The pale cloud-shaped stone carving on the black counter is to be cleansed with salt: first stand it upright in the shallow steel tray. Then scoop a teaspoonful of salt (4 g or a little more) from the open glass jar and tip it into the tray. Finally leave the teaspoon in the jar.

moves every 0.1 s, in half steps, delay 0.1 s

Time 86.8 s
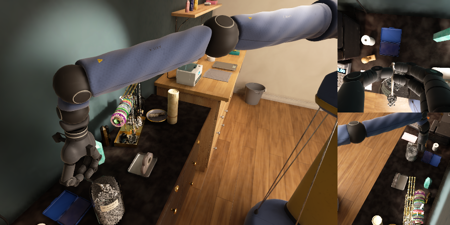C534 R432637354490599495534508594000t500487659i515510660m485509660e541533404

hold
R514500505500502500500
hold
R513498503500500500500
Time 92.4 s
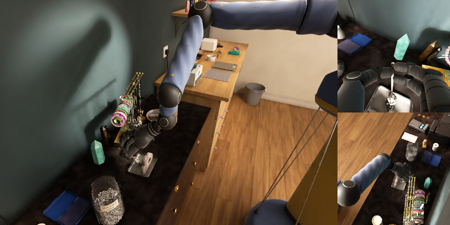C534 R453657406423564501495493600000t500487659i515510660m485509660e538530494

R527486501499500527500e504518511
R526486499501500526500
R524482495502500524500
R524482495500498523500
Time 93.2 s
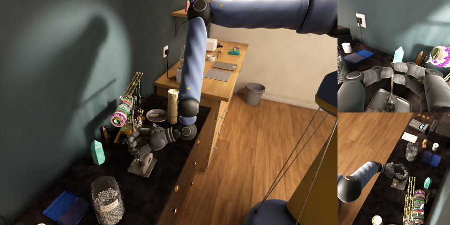C534 R461650406406535501497491600000t500487659i515510660m485509660e537527489

R506490499501502506500
R506494499500502503500
hold
R502496497502500501500
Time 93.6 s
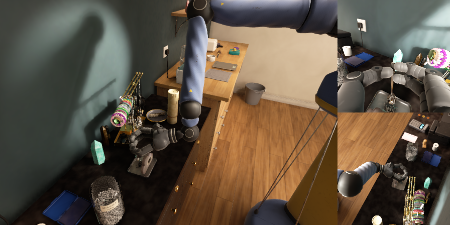C534 R463649407405530501498491600000t500487659i515510660m485509660e536525485

hold
R501496498
R500490500
R497480500
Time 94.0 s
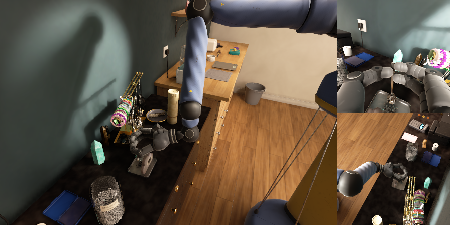C534 R463649406404530501498491600000t500487659i515510660m485509660e535525484

R491462496498502499500
R486448489498504496500
R480438480499506494500i500499500m500498500e516528552
R476432469498506493500e512534540
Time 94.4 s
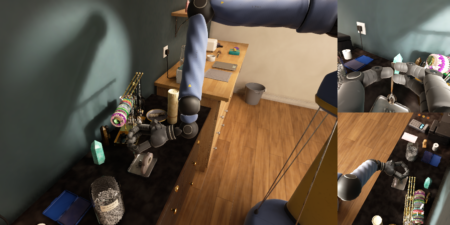C534 R460642405405531503500492600000t500487659i515510660m485509660e537525491

R476436459498508493500e511556526
R478448456498508493500e512574511
R481454453498508493500e508578493
R480454447496510492500e501580473
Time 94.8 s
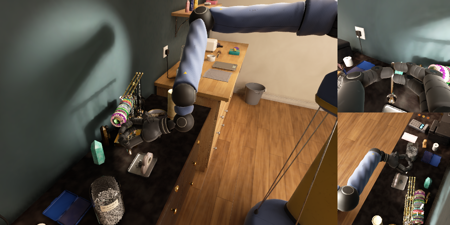C534 R455630398407537507505493600000t500487659i515510660m485509660e540538498

R478452440496510492500e499580452
R479454436498510493500
R477452425496512492500
R474452415494514491500
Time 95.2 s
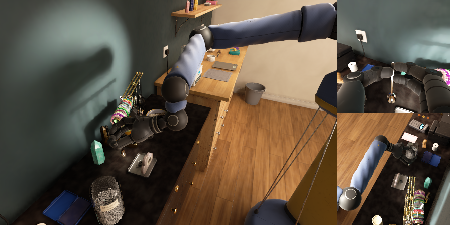C534 R450622388410543512511495599000t500487659i515510660m485509660e541558489

R475454408494514491500e501572370
R476460406494514491500e511572367
R478472410494514491500e513556374
R481484415496514492500e506524384
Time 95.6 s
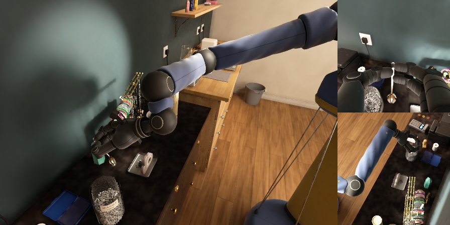C534 R443613368417552519521498598000t500487659i515510660m485509661e542576462

R486492429496510495500e499490412
R490498444497508498500
R493500467497506500500
R498500483497502500500
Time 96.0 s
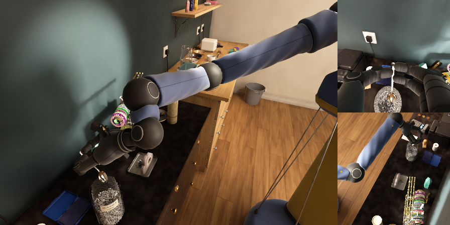C534 R439613353423558525530499596000t500487659i515510660m485509661e544581441

R503500492
R504496495500500500500
hold
hold
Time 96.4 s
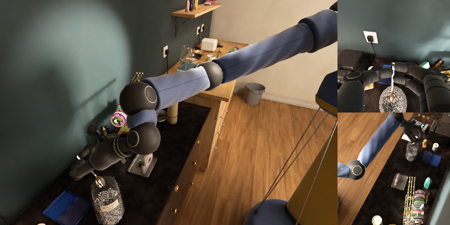C534 R438614351423559525531500595000t500487659i515510660m485509661e544579438

hold
R504496501
hold
R507496500
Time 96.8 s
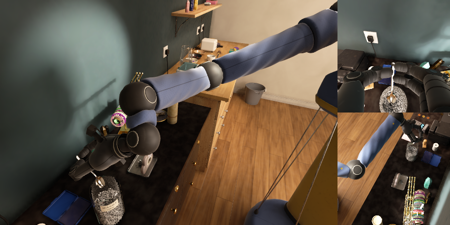C534 R438614350423559525531500595000t500487659i515510660m485509661e544579438

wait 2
R504496498
hold
R504500498
R506508499
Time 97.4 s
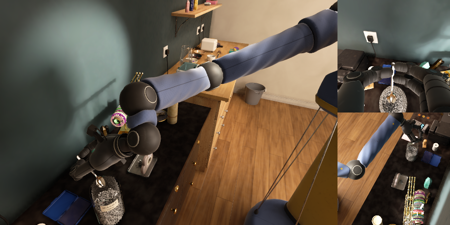C534 R438614351423559525531500595000t500487659i515510660m485509661e544579438

R508520496
R509536492
R510550490498500499500
R509556492
